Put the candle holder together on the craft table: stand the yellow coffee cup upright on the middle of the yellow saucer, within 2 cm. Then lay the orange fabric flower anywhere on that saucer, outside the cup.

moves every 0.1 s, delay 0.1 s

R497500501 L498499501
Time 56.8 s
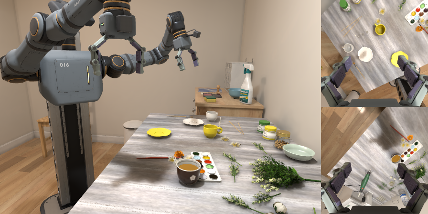C514 R475511385500600500582500558106e409478427 L536512492532594489435514425106e499496568

R497498501 L498498501e500498500
R497495501e501498499 L498494501e500495500
R497490501e500491500 L499489501e500490500
R497485501e500485500 L498484501e500485499
R497479501e501482499 L498479500e499478500
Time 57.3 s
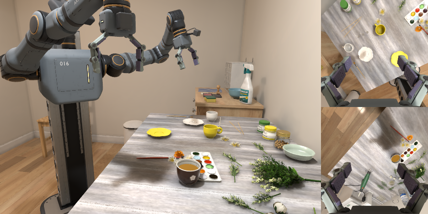C514 R475509385500600500582500558106e409477427 L536510492532594489435514425106e499495568

R497474501e502482498 L498474500e497469501
R497469501e504487495 L499469500e492456504
R497468501e504486495 L499467501e489451504
R497470501e503482497 L498469501e494460502
R497472501e501476499 L498470500e497468501
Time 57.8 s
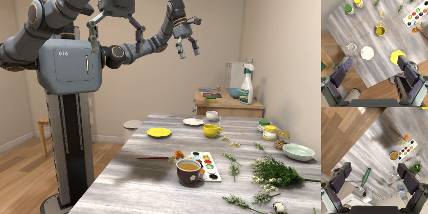C514 R475496385500600500581500558106e410469426 L536498492532594490435514425106e497479569

R497473501e501475500 L498472500e501474499
R498472501e500474500 L499471501e499470500
R497472501e500474500 L498471501e499471500
R497472501e500474500 L498471501e499471500
R497472501e500474500 L498472500e500472500
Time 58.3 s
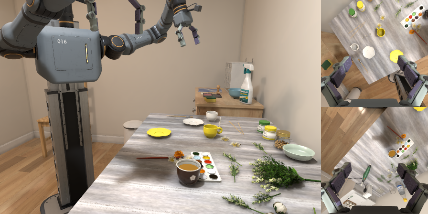C514 R475484385500600500582500558106e410457426 L536485492532594489435514425106e496466570

R497472501e500474500 L499472500e500473499
R497472501e500474500 L499472501e500473499
R497472501e500474500 L498472501e501474499
R497473501e501474500 L498472501e501475499
R497472501e500474500 L498471501e499471500
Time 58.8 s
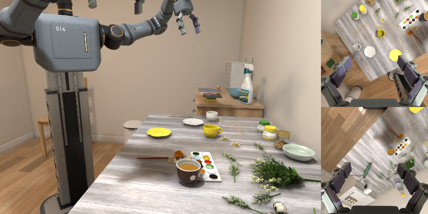C514 R475472385500600500581500558106e410445426 L536473492532594489435514425106e496454570

R497473501e501475500 L498472501e500473499
R497472501e500474500 L498472501e500472500
R497472502e500474500 L498472501e499471500
R497472502e500474500 L498472501e499472500
R497472502e500474500 L498472501e499471500
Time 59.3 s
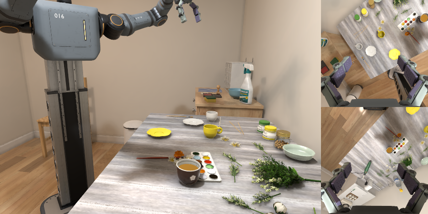C514 R475459385500600500582500558106e410432426 L536460492532594489435514425106e496441569

R497472501e500475500 L498472501e500472500
R497474501e500473500 L498474501e503478499
R496478501e498466503 L498477501e509491496
R497483501e497468504 L498483500e511500494
R497489501e498478503 L498488501e507499496
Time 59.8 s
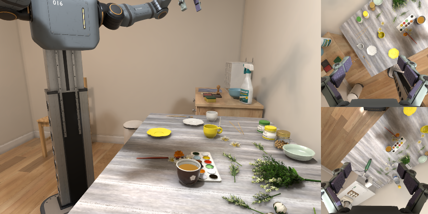C514 R475448385500600500581500558106e410419426 L536449492532594489435514426106e497431569

R497494501 L498494501e502498498
Le499497500
hold
hold
hold
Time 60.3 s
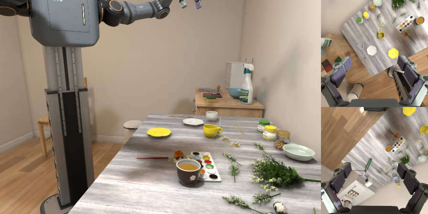C514 R475446385500600500582500558106e409413427 L536447492532594489435514425106e499432568

hold
L499499501
L500501500499498500500
L503504497497495500500
L506508493494490501500
L510512490492485501500
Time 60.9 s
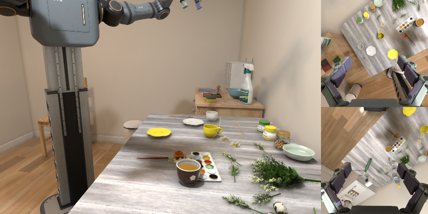C514 R475446385500600500582500558106e409413427 L537448491532594488437512423106e500432568

L514516487490481502500e506510494
L517521484487476503500e507514493
L520525482485472504500e508519491
L521530480483468505500e510526489
L523535478481464507500e510530487
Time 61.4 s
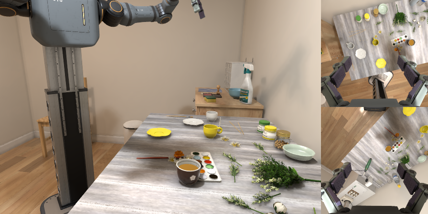C514 R475446385500600500581500558106e409414427 L545457484532593483467494406106e503439564

L525541478480460508500e508535488
L525547478479457509500e507539487
L524553480479455510500e504541486
L522558481478453511500e501543487
L519562484478451512500
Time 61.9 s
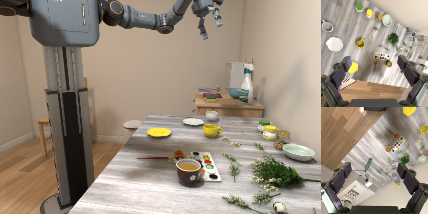C514 R475446385500600500582500558106e409413427 L557478474532591475532464412106e507454559

L516566486478449513500
L513569489479449513500
L509572493479449513500
L505574497480450513500
L500574500481452513500
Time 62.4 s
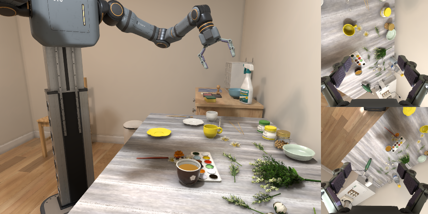C514 R475446385500600500582500558106e409414427 L564509469535589471587458475106e504473554

L495572503483454512500
L491570505484456512500
L487566507485458511500
L485562509487461510500
L483556510488465509500
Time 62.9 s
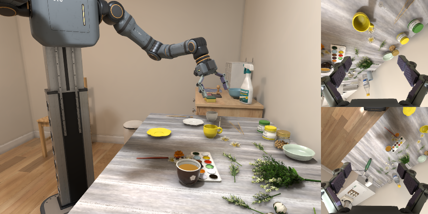C514 R475446385500600500582500558106e409414427 L562541470537589474586479547106e494491552

L483549510490469507500
L483542509491474506500
L484535508493478505500
L486528507494482504500
L489520506496487503500
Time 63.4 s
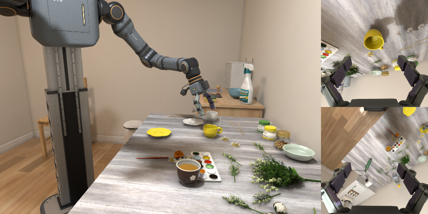C514 R475446385500600500582500558106e409414427 L555562474538590477559496581106e485501551

L492512504497492502500
L495506502
hold
hold
L499498501
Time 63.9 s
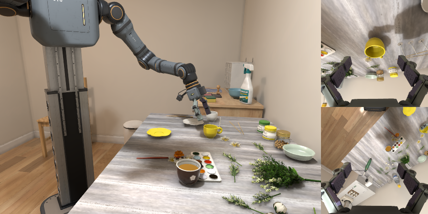C514 R475446385500600500582500558106e409414427 L553567475538590478550500586106e481503551

hold
L499498501500500500478
L502505499
L507516497
L511525495
L512528494
L510524494501499500500
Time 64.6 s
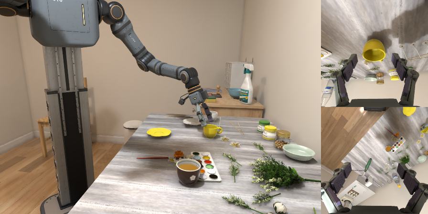C514 R475446385500600500582500558106e409414427 L556573474537590478550500586084e480506547

L507517496
L504509498
hold
hold
hold
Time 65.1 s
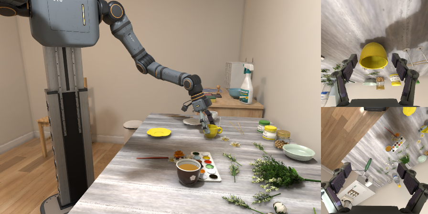C514 R475446385500600500582500558106e409414427 L559580473538590479550500587084e480509539

hold
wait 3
L498497500
hold
L498497501
L498498501
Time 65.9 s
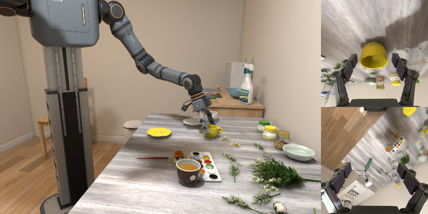C514 R475446385500600500582500558106e409414427 L559579472538590479550500587084e480509539

hold
hold
L499498500500500500468
hold
hold
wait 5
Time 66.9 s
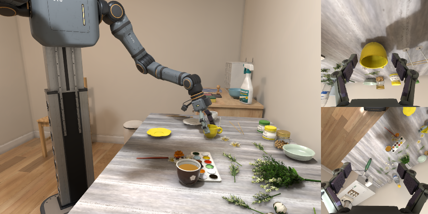C514 R475446385500600500582500558106e409414427 L559579473538590479550500587081e480508540

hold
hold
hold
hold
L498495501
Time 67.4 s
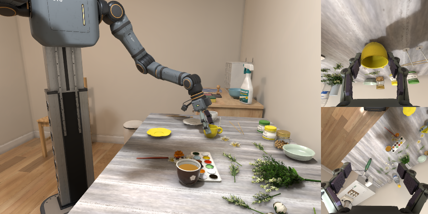C514 R475446385500600500582500558106e409414427 L559579472538590479550500587061e480508540

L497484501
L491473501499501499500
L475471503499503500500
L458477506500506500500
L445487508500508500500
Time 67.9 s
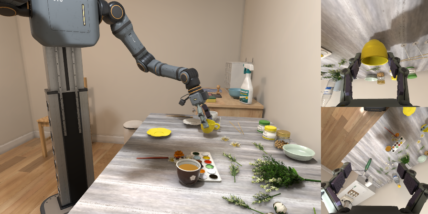C514 R475446385500600500581500558106e409414427 L554571473538590477551500586062e480506546

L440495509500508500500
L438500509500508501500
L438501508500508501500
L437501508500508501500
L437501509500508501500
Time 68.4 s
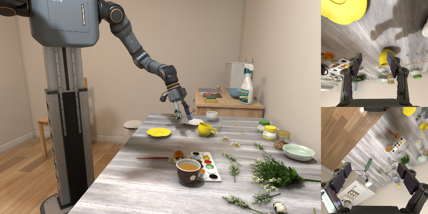C514 R475446385500600500582500558106e409414427 L528569477535590473561499579061e472503562

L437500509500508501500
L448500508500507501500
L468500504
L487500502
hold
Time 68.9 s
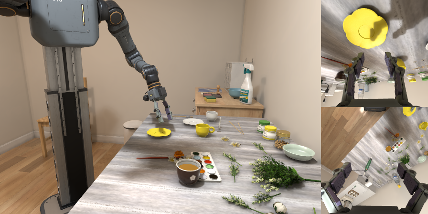C514 R474446385500600500582500558106e409414427 L506569480532590470569500573052e460501572

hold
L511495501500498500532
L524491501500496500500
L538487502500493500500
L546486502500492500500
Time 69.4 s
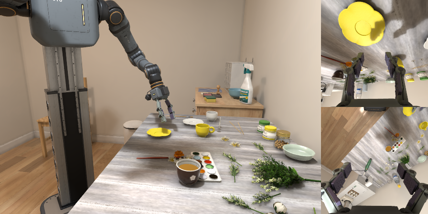C514 R474446385500600500581500558106e409414427 L512568480532590471567500575057e464500572

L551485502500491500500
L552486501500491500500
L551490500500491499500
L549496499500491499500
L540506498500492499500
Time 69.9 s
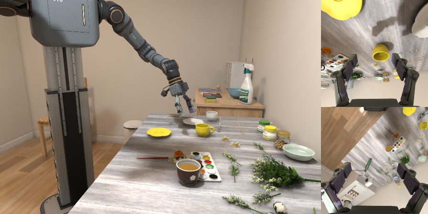C514 R475446385500600500582500558106e409414427 L535563480536590476556500583084e480493567

L528512497500494499500
L514512497
L504506498500498499500
hold
hold
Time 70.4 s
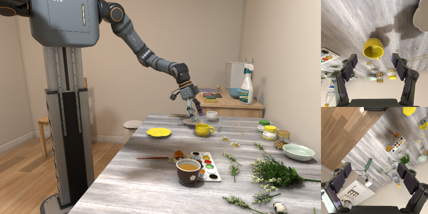C514 R475446385500600500582500558106e409414427 L545567479537590478550500587084e480500559

hold
L503509498
L508519495
L511527493
L511527492
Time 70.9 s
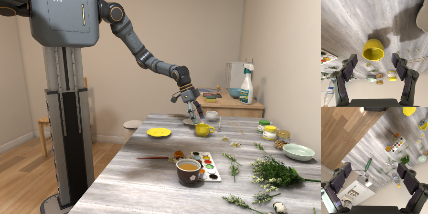C514 R475446385500600500582500558106e409414427 L547571478538590479549500587084e478503556

L508522494
L505515496
L502507498
hold
hold
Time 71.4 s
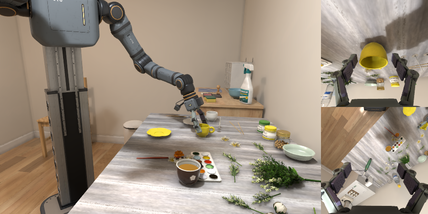C514 R475446385500600500582500558106e409414427 L550580476538590479549500587084e476508547

hold
L498499501500500500468
hold
hold
hold
hold
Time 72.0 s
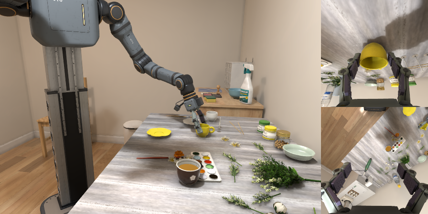C514 R475446385500600500582500558106e409414427 L550580476538590478550500587062e476508547

hold
L499497500
L498486500
L494474500500501500500
L478470502500504500500
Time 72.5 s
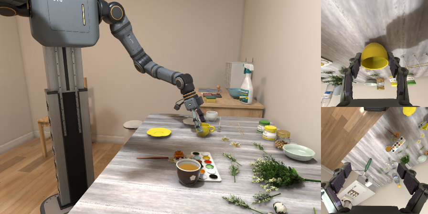C514 R475446385500600500582500558106e409414427 L550578476538590479549500587061e476508548

L461475504500507500500
L446486505500509500500
L439493505500509500500
L436499504500510501500
L436500504500510501500
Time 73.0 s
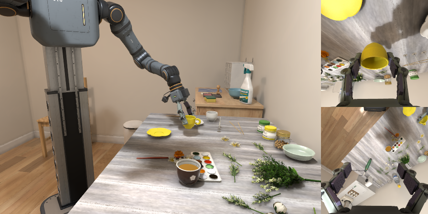C514 R475446385500600500582500558106e409414427 L531570478536590475559499581061e474503561

L437501505500510501500
L438500505500510500500
L445500504500509500500
L455499503500507500500
L472500502
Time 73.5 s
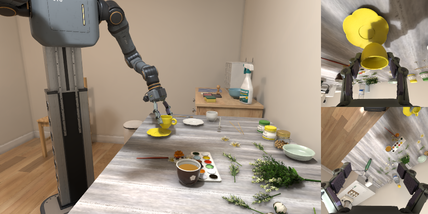C514 R475446385500600500582500558106e409414427 L505570480532590470570499572061e459503571

L487500501500502501500
hold
hold
hold
L499509501
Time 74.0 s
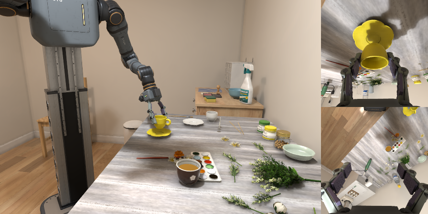C514 R475446385500600500582500558106e409414427 L500571480530590469572500570061e453503572

L499518501
L499522501
L499516500
L499509500
hold
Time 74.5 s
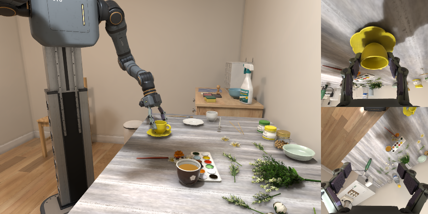C514 R475446385500600500582500558106e409414427 L500578480530590469572500570061e449506569

hold
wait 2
L498499501500500500515
hold
hold
L499499500
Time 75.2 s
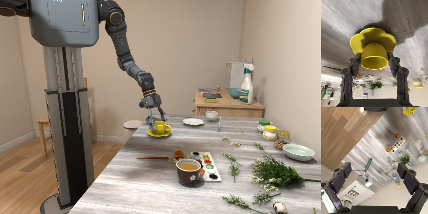C514 R475446385500600500582500558106e409414427 L500578480530590469572500570065e448507569

hold
hold
L499497500
L499486500
L500473498
L503466490500504500500
